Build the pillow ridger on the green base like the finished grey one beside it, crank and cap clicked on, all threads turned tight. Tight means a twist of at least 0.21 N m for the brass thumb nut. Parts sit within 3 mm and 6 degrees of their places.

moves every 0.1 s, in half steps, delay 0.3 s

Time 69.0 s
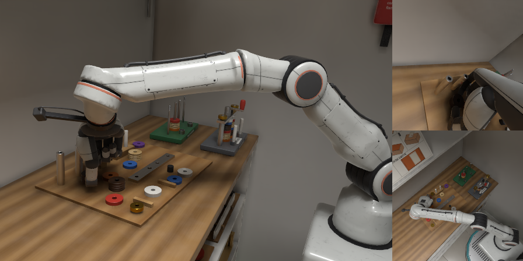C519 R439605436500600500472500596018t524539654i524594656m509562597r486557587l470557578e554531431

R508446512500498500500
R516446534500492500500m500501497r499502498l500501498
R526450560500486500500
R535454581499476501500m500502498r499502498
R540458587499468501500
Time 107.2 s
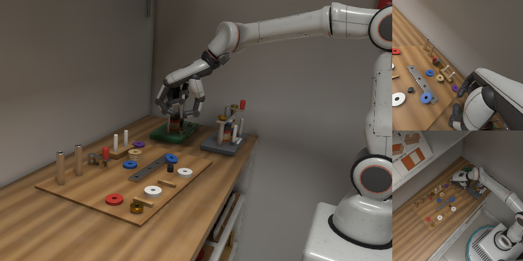C519 R488578502500600500400500505010t525545653i525589655m509563593r486558583l469558575e609500453

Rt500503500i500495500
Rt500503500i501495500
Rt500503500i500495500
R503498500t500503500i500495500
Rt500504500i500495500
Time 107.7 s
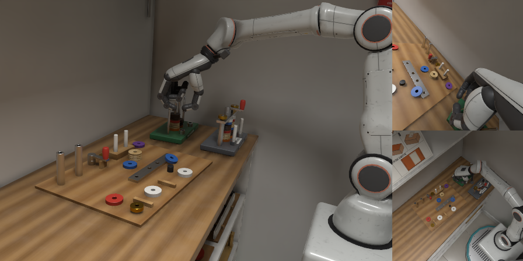C519 R488576511500600500400500500003t524549655i525584657m509562605r486557594l470555585e606501457

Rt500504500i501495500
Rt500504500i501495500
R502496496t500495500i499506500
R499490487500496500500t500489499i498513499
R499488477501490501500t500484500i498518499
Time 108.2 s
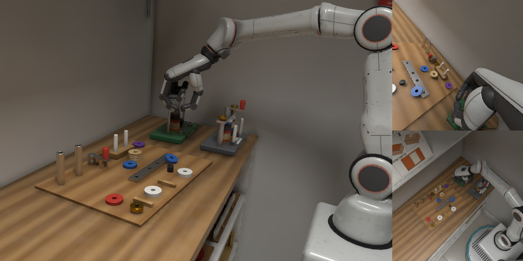C519 R488577511500600500400500500000t524554655i526577657m509562605r486557594l470555585e606500457

R498494467505482503500t499484500i498517500
R498504459507474505500
R498510459508468506500i499505500
R500516460508466506500
R499518463507466505500
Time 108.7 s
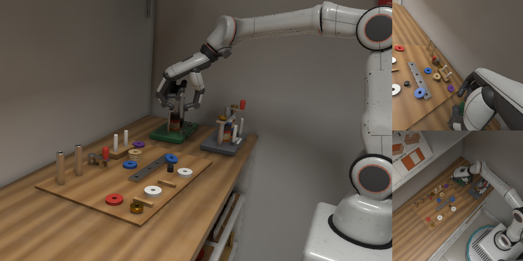C519 R488575506499600502400499492017t524540655i524594656m509562605r486557594l470555585e607500456

R499520466507466505500
R499520469507466505500
R500520470507466505500
R502522472510464505500
R502524472510466505500
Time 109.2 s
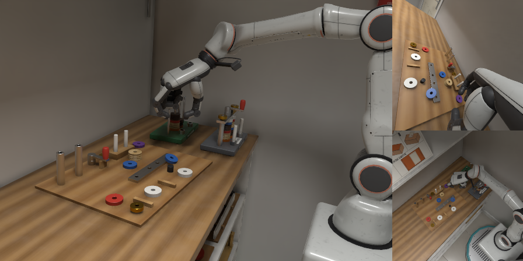C519 R486580496492599509408496460025t523534655i523599656m509562605r486557594l470555585e607500455

R502524472507466505500
R500524473507466505500
R502526475507466505500
R502530472507466505500
R500534473507466505500
